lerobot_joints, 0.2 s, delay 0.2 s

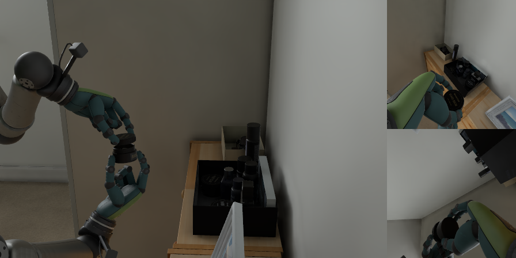R joints 7 18 -57 70 36 83 143, 403 -85 211, 3 17 99, 98 17 -5, 43, tips 15 18 124, 24 76 125, 6 75 125, -10 43 56, -22 42 51. L joints 20 2 -62 125 -23 -107 112, 403 -76 263, 38 -54 -75, -72 -68 13, 32, tips 16 -15 125, 15 -79 125, 6 -45 62, -10 -43 56, -22 -42 51. Camera 179 -963 638, 37 85 -37, 91 -41 0
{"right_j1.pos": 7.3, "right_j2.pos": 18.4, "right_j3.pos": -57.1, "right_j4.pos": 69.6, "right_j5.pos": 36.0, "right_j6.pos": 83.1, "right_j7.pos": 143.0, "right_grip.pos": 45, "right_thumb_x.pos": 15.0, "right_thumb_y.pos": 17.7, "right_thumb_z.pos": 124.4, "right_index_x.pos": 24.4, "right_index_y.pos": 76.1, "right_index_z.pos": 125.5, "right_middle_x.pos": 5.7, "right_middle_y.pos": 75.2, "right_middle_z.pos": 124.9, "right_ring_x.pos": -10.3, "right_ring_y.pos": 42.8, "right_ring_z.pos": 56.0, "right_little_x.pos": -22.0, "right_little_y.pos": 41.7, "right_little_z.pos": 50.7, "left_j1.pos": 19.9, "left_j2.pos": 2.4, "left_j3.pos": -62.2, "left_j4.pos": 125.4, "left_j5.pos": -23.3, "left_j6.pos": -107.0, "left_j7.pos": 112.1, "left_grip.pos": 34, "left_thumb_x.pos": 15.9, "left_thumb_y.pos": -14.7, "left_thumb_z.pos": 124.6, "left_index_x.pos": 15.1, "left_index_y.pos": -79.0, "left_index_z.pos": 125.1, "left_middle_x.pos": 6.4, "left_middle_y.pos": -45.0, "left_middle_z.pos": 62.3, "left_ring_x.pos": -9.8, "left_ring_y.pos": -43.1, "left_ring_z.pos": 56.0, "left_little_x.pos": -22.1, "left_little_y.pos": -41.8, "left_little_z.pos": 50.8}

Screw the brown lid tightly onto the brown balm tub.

{"right_j1.pos": 7.3, "right_j2.pos": 18.4, "right_j3.pos": -57.1, "right_j4.pos": 69.6, "right_j5.pos": 36.0, "right_j6.pos": 83.1, "right_j7.pos": 143.0, "right_grip.pos": 29, "right_thumb_x.pos": 19.5, "right_thumb_y.pos": 59.7, "right_thumb_z.pos": 109.4, "right_index_x.pos": 21.6, "right_index_y.pos": 53.4, "right_index_z.pos": 120.1, "right_middle_x.pos": 5.3, "right_middle_y.pos": 54.4, "right_middle_z.pos": 117.9, "right_ring_x.pos": -10.6, "right_ring_y.pos": 42.3, "right_ring_z.pos": 55.7, "right_little_x.pos": -21.6, "right_little_y.pos": 41.7, "right_little_z.pos": 50.6, "left_j1.pos": 18.0, "left_j2.pos": 3.5, "left_j3.pos": -62.2, "left_j4.pos": 124.1, "left_j5.pos": -23.4, "left_j6.pos": -103.2, "left_j7.pos": 114.1, "left_grip.pos": 18, "left_thumb_x.pos": 15.8, "left_thumb_y.pos": -22.3, "left_thumb_z.pos": 123.3, "left_index_x.pos": 15.7, "left_index_y.pos": -71.3, "left_index_z.pos": 124.3, "left_middle_x.pos": 6.4, "left_middle_y.pos": -45.1, "left_middle_z.pos": 62.2, "left_ring_x.pos": -9.9, "left_ring_y.pos": -43.4, "left_ring_z.pos": 56.0, "left_little_x.pos": -21.4, "left_little_y.pos": -41.0, "left_little_z.pos": 51.5}
